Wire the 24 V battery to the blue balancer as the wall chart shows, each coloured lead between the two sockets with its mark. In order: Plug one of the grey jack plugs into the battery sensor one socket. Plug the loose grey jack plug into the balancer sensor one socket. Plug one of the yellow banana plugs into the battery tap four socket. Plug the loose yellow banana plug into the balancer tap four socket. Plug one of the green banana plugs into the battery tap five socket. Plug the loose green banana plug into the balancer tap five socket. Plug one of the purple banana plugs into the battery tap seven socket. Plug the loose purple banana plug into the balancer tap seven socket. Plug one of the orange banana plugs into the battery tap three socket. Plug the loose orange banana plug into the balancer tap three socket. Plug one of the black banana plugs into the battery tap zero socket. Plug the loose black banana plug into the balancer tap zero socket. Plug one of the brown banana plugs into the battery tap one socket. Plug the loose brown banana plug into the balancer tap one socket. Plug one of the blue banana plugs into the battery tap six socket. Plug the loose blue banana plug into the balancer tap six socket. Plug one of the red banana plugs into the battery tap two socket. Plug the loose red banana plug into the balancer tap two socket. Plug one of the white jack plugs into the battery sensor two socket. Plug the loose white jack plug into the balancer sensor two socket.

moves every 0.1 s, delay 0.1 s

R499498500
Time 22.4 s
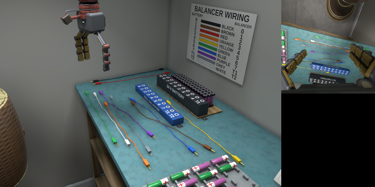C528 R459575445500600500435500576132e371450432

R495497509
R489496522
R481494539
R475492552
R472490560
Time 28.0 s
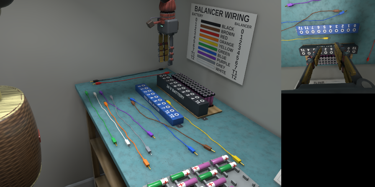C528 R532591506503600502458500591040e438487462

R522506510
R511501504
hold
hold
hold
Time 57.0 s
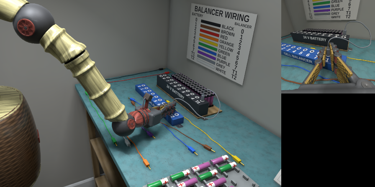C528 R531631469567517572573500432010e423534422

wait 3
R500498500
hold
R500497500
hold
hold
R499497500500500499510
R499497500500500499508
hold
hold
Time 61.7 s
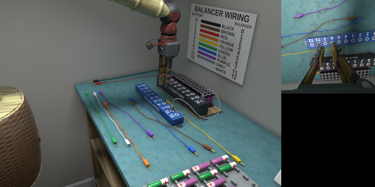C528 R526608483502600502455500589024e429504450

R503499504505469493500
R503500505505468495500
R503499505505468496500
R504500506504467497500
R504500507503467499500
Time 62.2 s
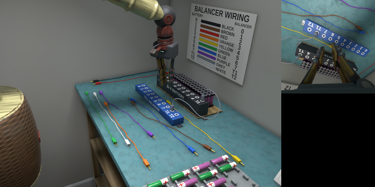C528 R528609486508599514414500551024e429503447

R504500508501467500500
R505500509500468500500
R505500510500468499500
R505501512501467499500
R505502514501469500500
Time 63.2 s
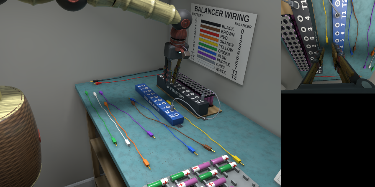C528 R534613499492598516409499459024e443517454

hold
hold
hold
hold
hold
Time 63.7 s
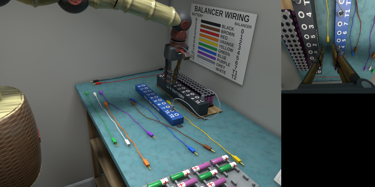C528 R535614500492598516410500457024e443518455

R500498499
hold
hold
hold
R500514497
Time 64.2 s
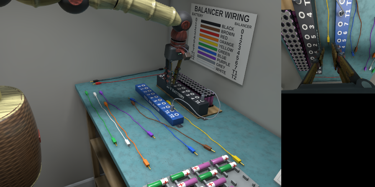C528 R535614500492598516409500458024e444518455

R501531496501500500500
R501550495501500501500
R502554496
R500546497501499500500
R499529498
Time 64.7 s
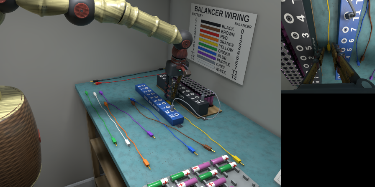C528 R536635499491598517410499457024e448528456

R499513498
R498505498500501499475
R499501499
R499501499500500500500
hold
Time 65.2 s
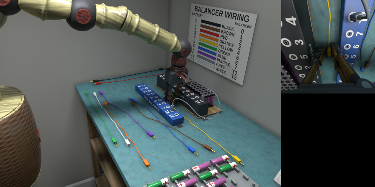C528 R536641499492598517409500457024e449532456

hold
hold
R499500500
hold
hold
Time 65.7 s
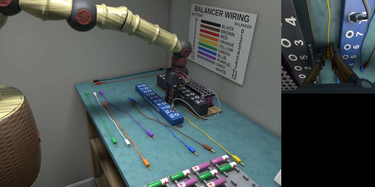C528 R536641498492598517410500457011e449533456

hold
hold
hold
R499483500
R498464500
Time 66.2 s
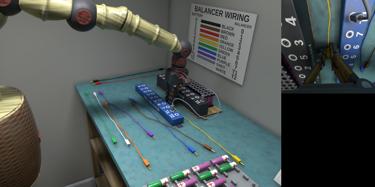C528 R536641498492598517410500457010e449533456

R497443503499500499500
R493436506497500499500
R491433514494500498500
R488435522492500497500e490477519
R485440531489500496500e487482526
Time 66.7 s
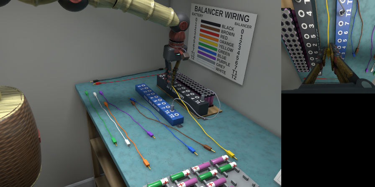C528 R534613502495599512410501457010e443516457

R482444537487500495500e486487532
R480446541484500493500e485491538
R478449542482500492500
R477450543481500491500
R478451542481500491500
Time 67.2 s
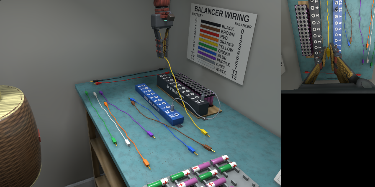C528 R524583524508598483410500457010e431506476

R478449542481500491500
R477449539481501491500
R474446529480501491500
R472445514480500491500
R474452488481500491500
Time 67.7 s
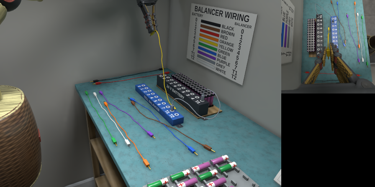C528 R513558542523585452410500457010e425509497

R478461464482500491500
R482470448482500491500
R485475442481499491500
R486481440480497491500
R485482438479495490500
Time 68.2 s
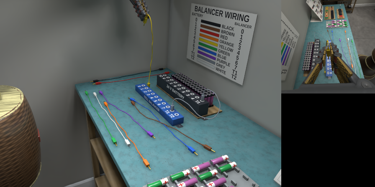C528 R504543518537560429411501454010e410490487

R484481435479494489500
R484480433481493489500
R484480433483491490500
R485480433486490492500
R485481434489489493500
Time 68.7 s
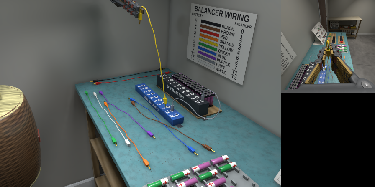C528 R497535489555530422418501442010e396478470

R486481434493488495500
R486481434495488497500
R486480433498488498500
R486480434499489499500
R488482433500489500500
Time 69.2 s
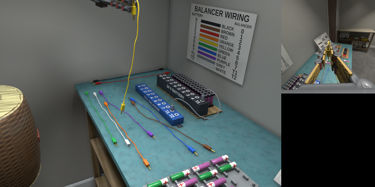C528 R490525456573518434433501426010e374465441

R497492441500488501500
R514511458500487500500
R530530483499487500500
R539543509499487500500
R541547526499486501500
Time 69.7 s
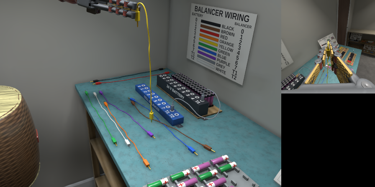C528 R495529435586518452451500413010e356464424

R541548532500486500500
R539546532501486500500
R538545531501485500500
R538545531500485500500
R539547531500485500500
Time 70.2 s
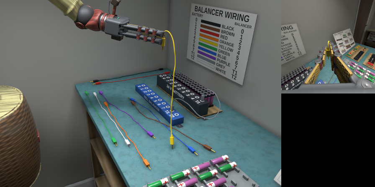C528 R518556453595518475475500403010e380476436

R540547532500486500500
R540546532500487500500
R539546532501488500500
R539546532501489500500
R539546532500490500500
